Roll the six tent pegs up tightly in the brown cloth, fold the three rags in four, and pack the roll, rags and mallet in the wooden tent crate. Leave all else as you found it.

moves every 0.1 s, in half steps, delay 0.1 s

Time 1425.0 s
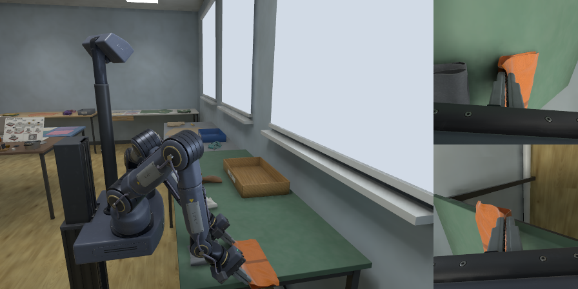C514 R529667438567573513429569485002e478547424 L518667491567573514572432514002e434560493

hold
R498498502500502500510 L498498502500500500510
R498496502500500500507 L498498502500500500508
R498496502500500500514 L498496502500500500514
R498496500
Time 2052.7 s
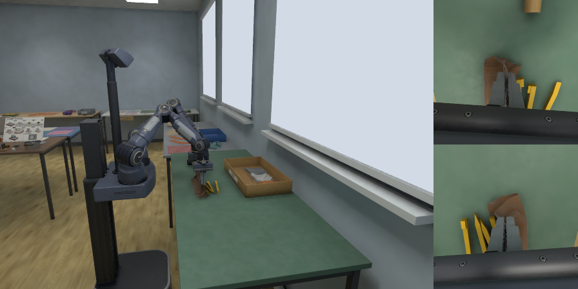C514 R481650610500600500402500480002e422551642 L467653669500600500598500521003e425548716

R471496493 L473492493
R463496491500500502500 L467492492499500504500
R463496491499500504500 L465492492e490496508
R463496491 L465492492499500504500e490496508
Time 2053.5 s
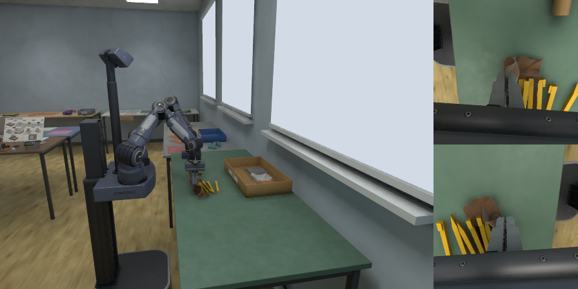C514 R468649607496600499402496479002e416547643 L455650667496600499598504520003e421545718

R465502492499500504500 L467504492499500506500
R465506492499500506500 L467508492499500506500
R463510491499500508500e496508509 L467510492499500506500
R465512492499500508500 L467510490499500506500
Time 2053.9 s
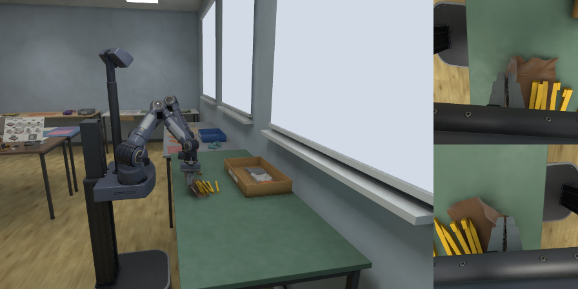C514 R460650605492600498402492479002e413546643 L448651665492600498598509520003e420544718

R465512492499500508500 L467510492499500508500
R467512492499500506500 L467510492499500508500
R465512492499500508500 L467512492499500508500
R467514492499500508500 L469514492499500508500
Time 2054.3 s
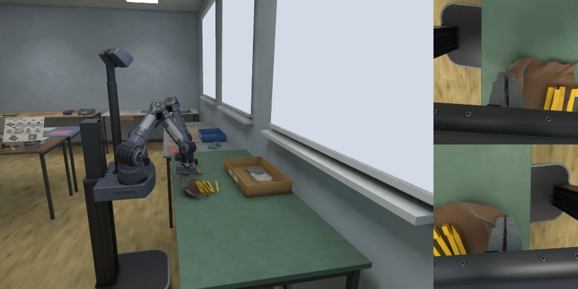C514 R453653604487599497403487480002e413547644 L441654664486599497597514520003e421545718

R469518492499500508500 L471518493499500508500
R471522493498500510500 L473520493499500508500
R471522493496500511500 L473522493498500510500
R471522493498500510500 L474522495498500510500
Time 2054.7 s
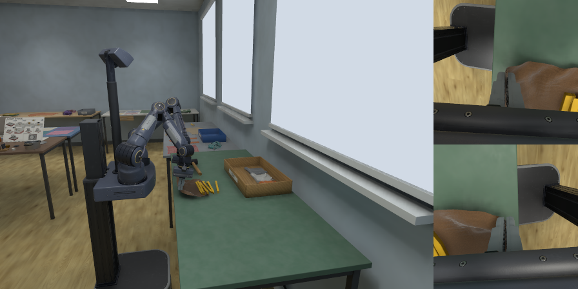C514 R447657602480598496404480480002e414548645 L436658662481598496596520520003e423547717

R474520495499500508500 L476518496499500508500
R485512495499500506500 L485510495499500506500
hold
R498500498 L498500500
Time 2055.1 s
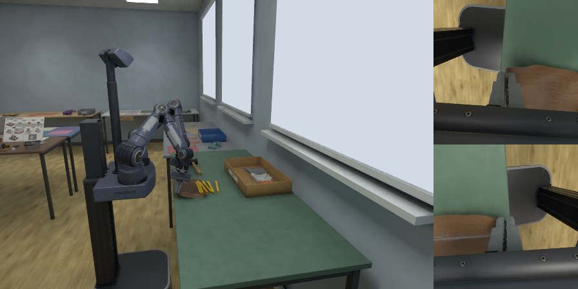C514 R443661602475597495405475480002e416551646 L432661662475597495595525519003e426550717

hold
hold
R496500499
R492504499499500504500 L491504496500500502500
R487510496499500506500 L485510495499500506500
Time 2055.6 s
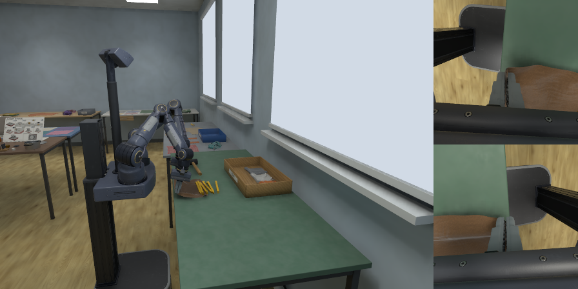C514 R443661602475597495405474480002e417551646 L432661662475597495595525519003e426550717

R485514495499502508500 L481512494498500510500
R485514495498502510500 L480512496498500510500
R485512495498500510500 L480510496498500510500
R483512495498500510500 L479510494498500512500e512528510
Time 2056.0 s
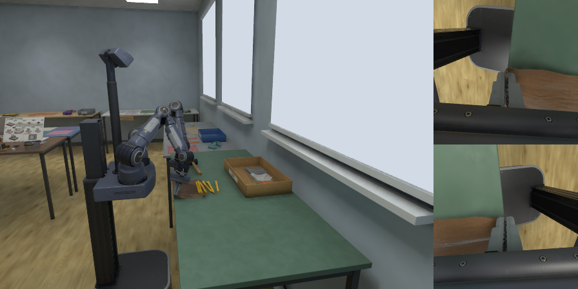C514 R440664601469595494407468481002e419554646 L428664661469595493593532519003e428553718

R481510494497500514500 L479508494497500516500
R479508494497500518500 L477506494497500516500
R477506494497500518500 L477506494497500516500
R477506494497500516500 L477506494497500516500
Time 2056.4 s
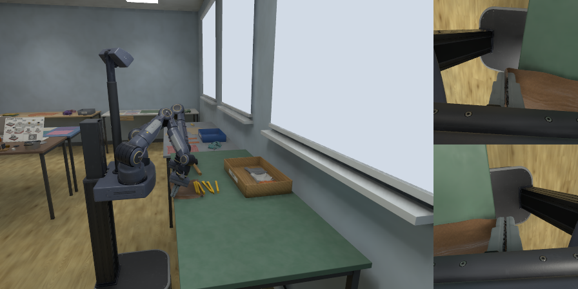C514 R436666600459591492411458482002e422558647 L424666660459591492589542518003e430559720

R486504497498500510500 L485504495498500512500
hold
hold
L498498500
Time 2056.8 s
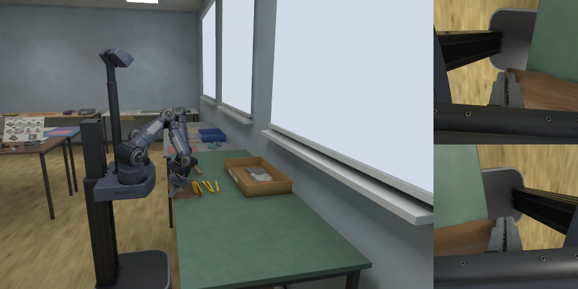C514 R434667600453588491414453483002e424560647 L421667659453588490586548518003e432563720

hold
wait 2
L498502500
hold
hold
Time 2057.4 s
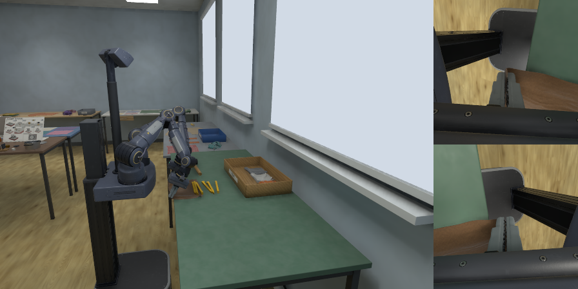C514 R434667600454588491414453483002e424560647 L421667660453588490586548518003e432563720

hold
R492496497500500500510 L494496499500500498510
R489494496500500500520 L490492498500500498519
R486492497 L489490496500500500500
R488492498500500500526 L489492496500500502525
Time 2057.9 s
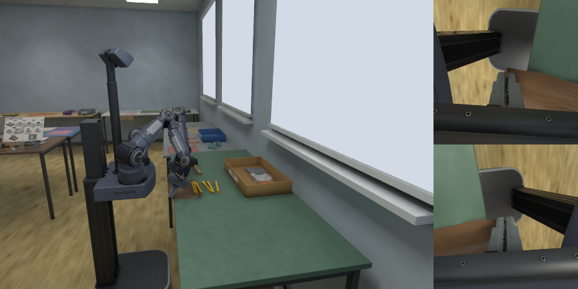C514 R433666599454588490414453483002e424560647 L421666660454588491586547518003e431562720

R492494497 L491494496500500500500
R494494497 L492492497
R498488500 L498486498
R500480500 L502480500
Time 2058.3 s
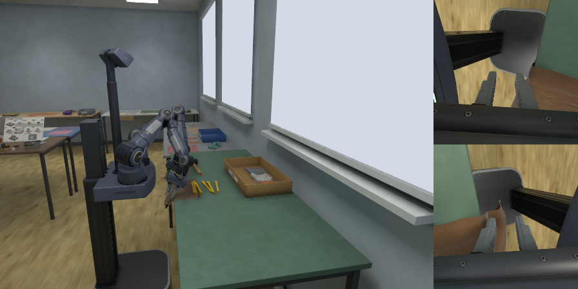C514 R431665599454588490414453483028e422559647 L419665659454588490586547518028e431560720

R506472499 L506472501
R510466500 L510466502
R514462503e484486499 L514462501500500500503
R514464503 L514464503
